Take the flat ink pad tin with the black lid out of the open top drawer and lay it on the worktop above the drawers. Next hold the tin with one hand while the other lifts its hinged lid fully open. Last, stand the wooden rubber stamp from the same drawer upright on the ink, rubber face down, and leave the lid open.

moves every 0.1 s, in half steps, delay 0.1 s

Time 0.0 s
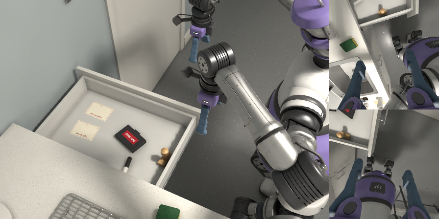C552 R522721486500600500545500589100e580679540 L522702398500600500545500589100e560667331

hold
R500504500 L500504500
R500516500e500516500 L500516500e500516500
R500532500e500534500 L500532500e500532500
R500544500e500542500 L500544500e500542500
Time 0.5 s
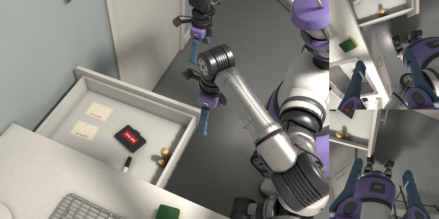C552 R522725486500600500545500589100e580682540 L522706398500600500545500589100e560671331

R500552500e500544502 L500550500e498546498
R500548500e500544502 L500548500e498546498
R500544500e500544502 L500544500e500542500
R500538500e500540500 L500538500e500540500
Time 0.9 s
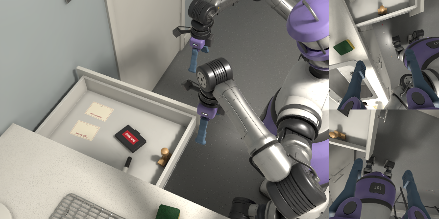C552 R522736486500600500545500589100e579692540 L522717398500600500545500589100e560681330

R500538500e500538500 L500536500e500538500
R500536500e500538500 L500536500e500538500
R500538500e500540500 L500540500e500540500
R500534500e500538498 L500536500e502538502
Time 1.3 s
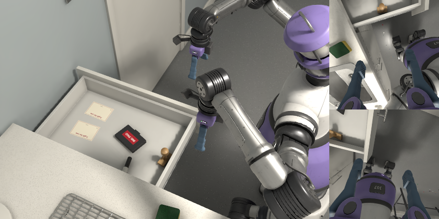C552 R522744486500600500545500589100e579701540 L522725398500600500545500589100e560690330

R500522500e503530497 L500522500e503530505
L500506500
hold
hold
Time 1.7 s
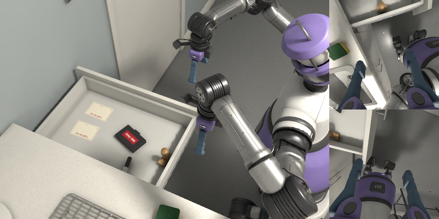C552 R522746486500600500545500589100e580705540 L522728398500600500545500589100e560693331

hold
hold
R500502500 L479514514502504502500
L455530527505508507497
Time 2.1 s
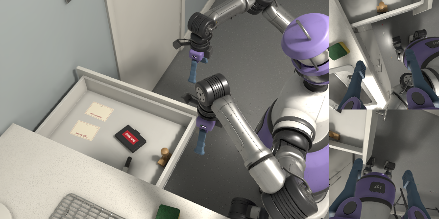C552 R522747486500600500545500589100e580705540 L520729399499600501546500589100e559693332

L438542540506510510500
L428548546508512510494
L421550550510514512500
L419552550510514512500
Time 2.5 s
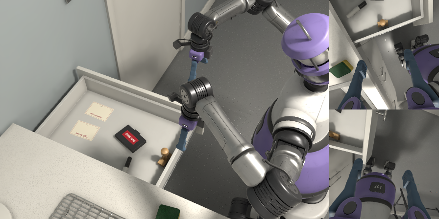C552 R522747486500600500545500589100e580705540 L504739409492600506554499584094e549693337

L419552550510514512500
L419550552511516515496
L419550552511516515500
L419552550510514512500e442524530
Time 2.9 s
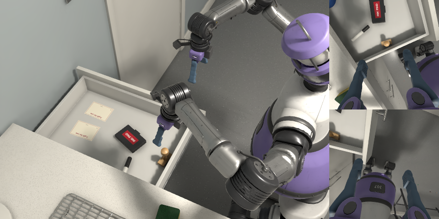C552 R522747486500600500545500589100e580705540 L487751420485598514563499578090e538694345

L421554550510514512500e444528531
L423556551512514513496e446532531
L430564548510512512500e448536530
L442576540508510510500e447546525
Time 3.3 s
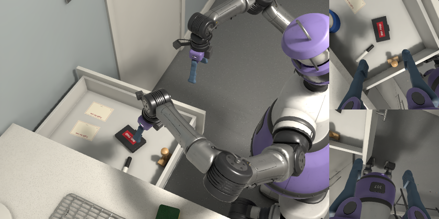C552 R522747486500600500545500589100e580705540 L470764431479595522571499571086e526701352

L460588532505506507500e456544521
L476598525e464536525
L483596523
L484588519
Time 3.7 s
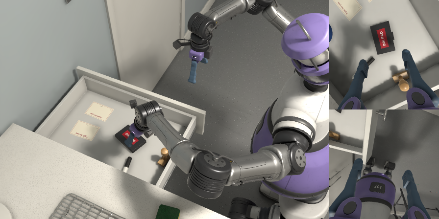C552 R522747486500600500545500589100e580705540 L464784437477594524573500569086e517709359

L487568513
L492546510
L494524507
L497510503
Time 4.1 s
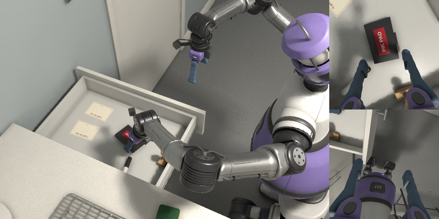C552 R522747486500600500545500589100e580705540 L461796440477594525573500569086e513713363

hold
hold
L499510504
L496522509
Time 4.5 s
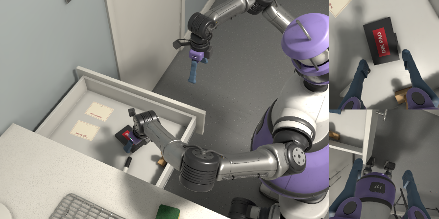C552 R522747486500600500545500589100e580705540 L461797440476594525573500569086e513713364

L494528509
L496524507
L497512505
hold
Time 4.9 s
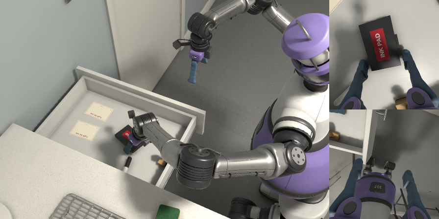C552 R522747486500600500545500589100e580705540 L460802442477594525573500569086e511715367

L500500500
L500500500500500500460
L500500500500500500460
L500500500500500500460
L500500500500500500460
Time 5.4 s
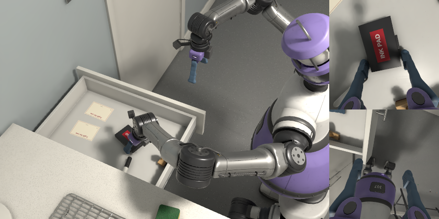C552 R522747486500600500545500589100e580705540 L460802442477594525573500569071e511715367

L500500500500500500490
L500500500500500500490
L500500500500500500490
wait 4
L499474496500490500500
L496446489500480500500
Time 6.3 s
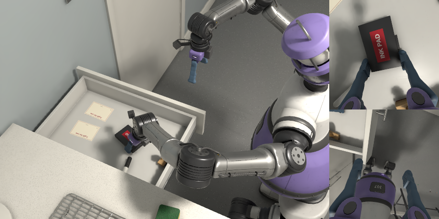C552 R522747486500600500545500589100e580705540 L460801442476594524572500569071e511714367

L495424485500472500500
L496412483500466500500e525462489
L496404483500464500500e522472484
L494402482500464500500e519476488
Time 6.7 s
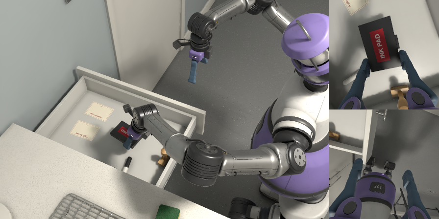C552 R522747486500600500545500589100e580705540 L459783438471594519554500584071e517706363

L492404482500464500500e521470496
L492408480500464500500e515478497
L492422472500464500500e513484495
L489440465500464500500e515482497
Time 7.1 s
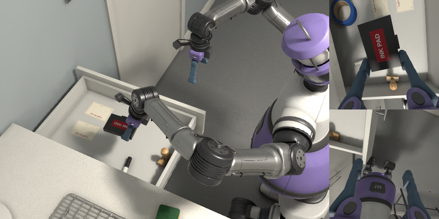C552 R522747486500600500545500589100e580705540 L457762434467594510529500596071e521701362

L491462467498464500500e508488500
L492478472498464500500e498502500
L490490471500464500500e498504500
L490494469500464500500e502498500
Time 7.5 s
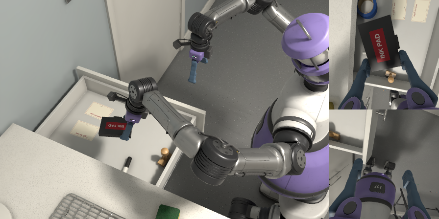C552 R522747486500600500545500589100e580705540 L455755427466594500501500600071e521700362

L491494467500464500500
L491498465500464502500
L490502463498464502500e500500500
L490502463498464500500e493514496
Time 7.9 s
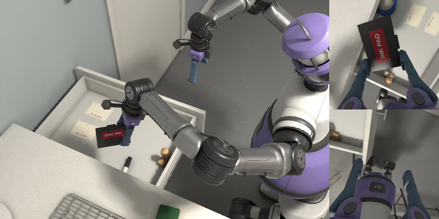C552 R522747486500600500545500589100e580705540 L453754419467594491473500596071e522699362

L490502463500464500500e493514494
L490502463500464500500
L490500463500464500500
L492500463500464500500
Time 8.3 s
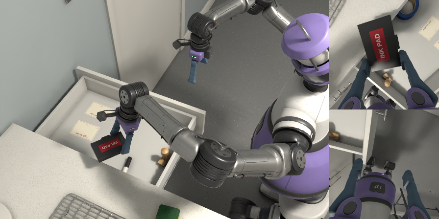C552 R522747486500600500545500589100e580705540 L451754411471594482447500585071e521701362

L492502463500464500500
L491504465500464502500
L492506472498466502500
L493510476498470500500
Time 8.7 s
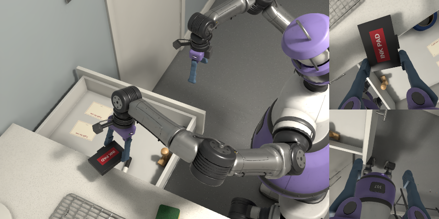C552 R522747486500600500545500589100e580705540 L449755403477594475425500567071e520701363

L496520481500480500500
L496530483500488500500
L497536487
L497534495
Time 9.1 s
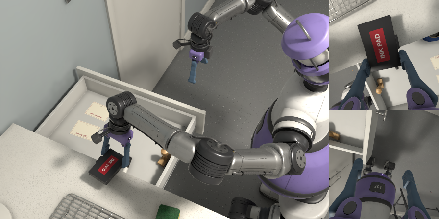C552 R522747486500600500545500589100e580705540 L448760398481594471417500555071e519703363

L500522500
L502510500
hold
L500500500
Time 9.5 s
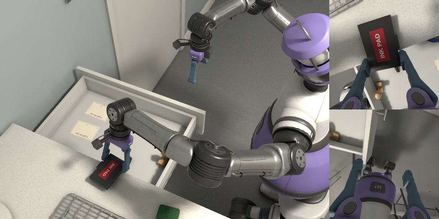C552 R522747486500600500545500589100e580705540 L448765398481594471417500556071e519704362

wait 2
L500502500
L500506500
L500510500e495510495
L500510500
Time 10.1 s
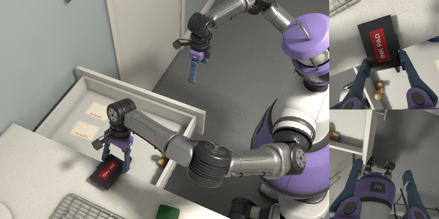C552 R522747486500600500545500589100e580705540 L448766398481594471417500556071e518705362

L500500500
hold
hold
hold
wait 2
